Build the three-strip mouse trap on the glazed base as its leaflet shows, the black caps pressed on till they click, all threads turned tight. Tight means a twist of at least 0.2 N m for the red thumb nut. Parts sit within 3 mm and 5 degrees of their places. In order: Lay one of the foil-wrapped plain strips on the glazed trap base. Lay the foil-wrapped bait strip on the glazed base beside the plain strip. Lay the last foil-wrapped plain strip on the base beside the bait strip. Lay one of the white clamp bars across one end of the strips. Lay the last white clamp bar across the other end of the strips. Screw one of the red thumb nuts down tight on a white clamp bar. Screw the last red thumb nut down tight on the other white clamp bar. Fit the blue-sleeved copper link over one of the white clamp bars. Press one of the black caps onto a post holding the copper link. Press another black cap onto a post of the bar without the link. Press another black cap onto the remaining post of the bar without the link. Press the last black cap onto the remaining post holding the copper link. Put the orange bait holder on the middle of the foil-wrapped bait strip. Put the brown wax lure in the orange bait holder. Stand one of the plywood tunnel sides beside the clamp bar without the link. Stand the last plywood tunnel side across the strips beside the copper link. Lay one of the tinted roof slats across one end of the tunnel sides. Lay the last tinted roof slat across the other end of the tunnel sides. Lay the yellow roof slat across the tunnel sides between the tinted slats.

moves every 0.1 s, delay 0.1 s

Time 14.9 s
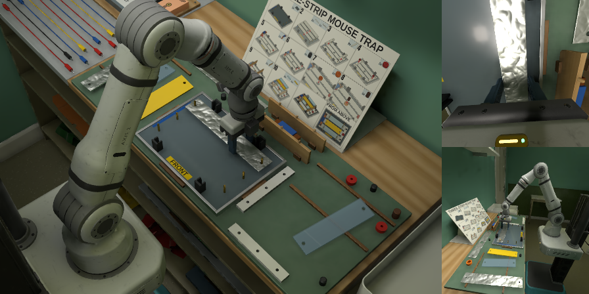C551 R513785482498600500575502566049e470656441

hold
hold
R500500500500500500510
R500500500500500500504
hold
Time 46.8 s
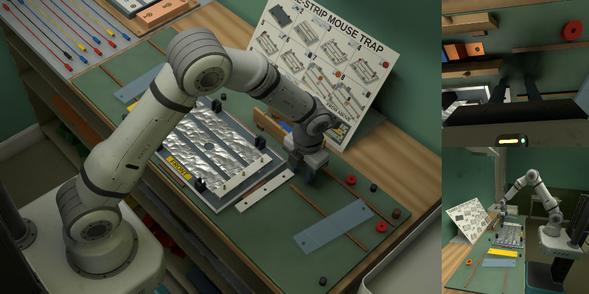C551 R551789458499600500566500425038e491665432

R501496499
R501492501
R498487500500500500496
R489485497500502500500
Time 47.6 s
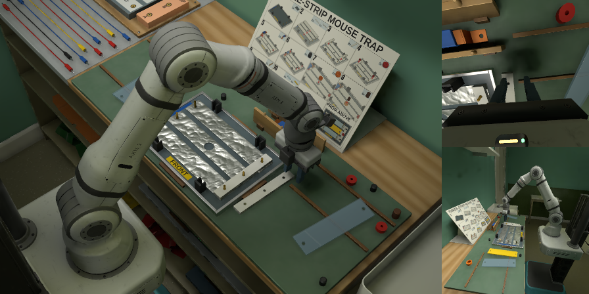C551 R543782455500600500562500421034e483659429

R482500494500503500500
R491500497
R497500499500501501500
hold
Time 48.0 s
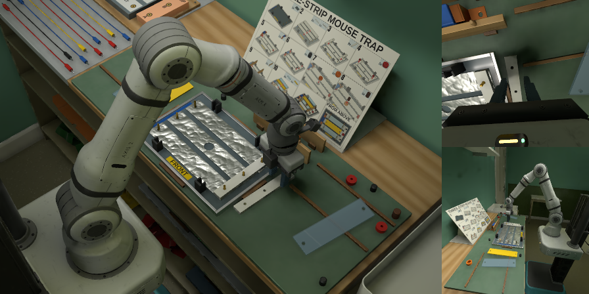C551 R535782452500600500558500418034e478655427

hold
R499508502500497500496
R498516503500495500500
R499514503
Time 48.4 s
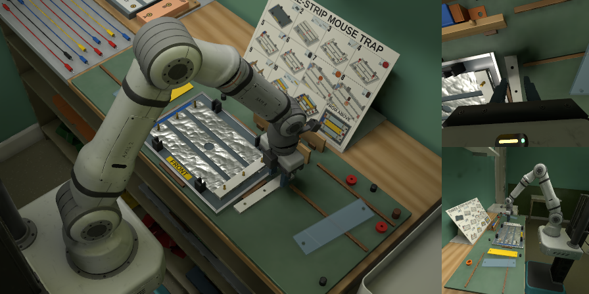C551 R535783453499600500559501419034e479656427

hold
hold
hold
hold
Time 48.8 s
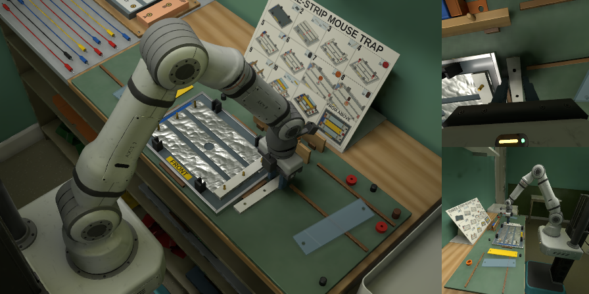C551 R534787453499600500561501421030e481657429

hold
hold
R500500499500499500500
R500501499
R500503500
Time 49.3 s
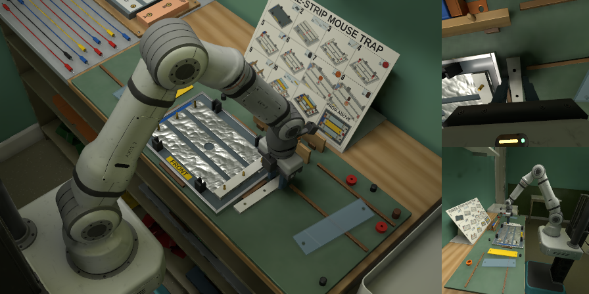C551 R535787453499600500561501421030e481657429

R500505500
R500506500
R499506500
hold
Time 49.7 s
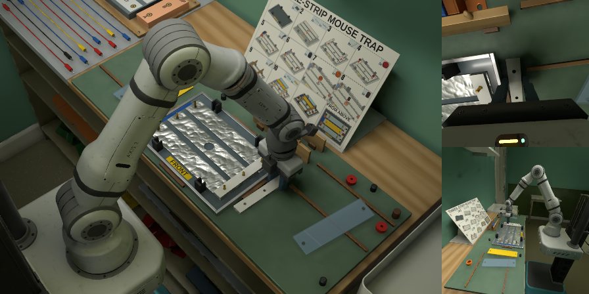C551 R535788453499600500562501421030e482658429

R500501500
hold
R500500500500500499484
R500500500
R500500500500500500500
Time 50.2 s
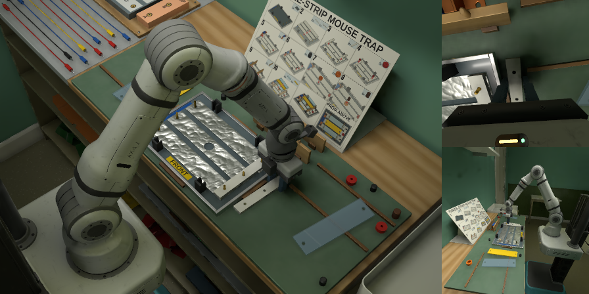C551 R535789453499600500562500421030e482659430

hold
hold
hold
hold
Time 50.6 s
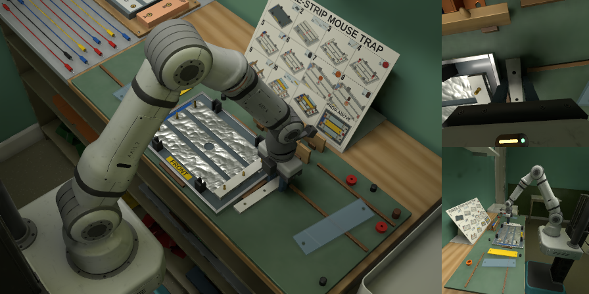C551 R535789453499600500562500421027e482659430

hold
hold
hold
R499488501
R496476504
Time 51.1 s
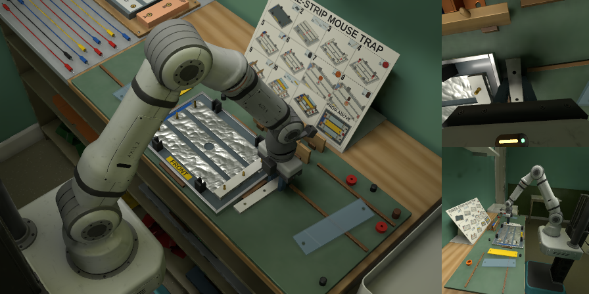C551 R535789453499600500562500421025e482659430

R486467514
R475467525500499500500
R467474534
R462483539
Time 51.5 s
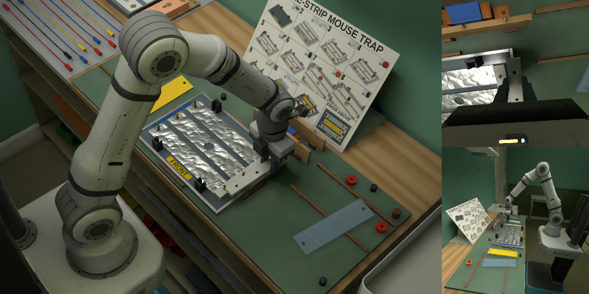C551 R528776461500600500562500422025e472653428

R460491541500499501500
R459496542
R458499541
R458500541501499500500
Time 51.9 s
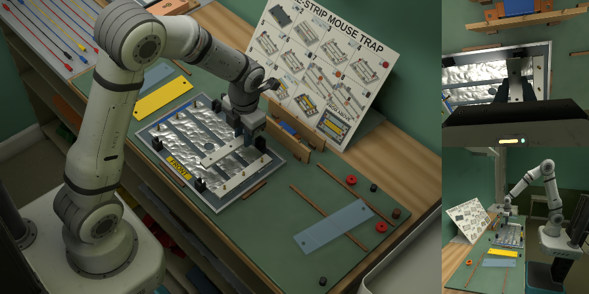C551 R512773478500600499563499422025e463650433

R458501542501498500500
R458501542500498501500
R458501542
R459501542500499501500
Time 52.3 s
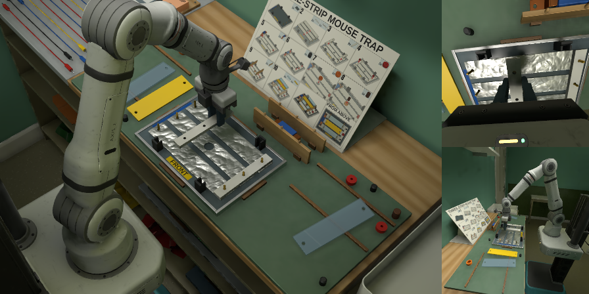C551 R495773495500600499565499424025e456651440

R460503539
R464505536501499500500
R475509525
R486511514
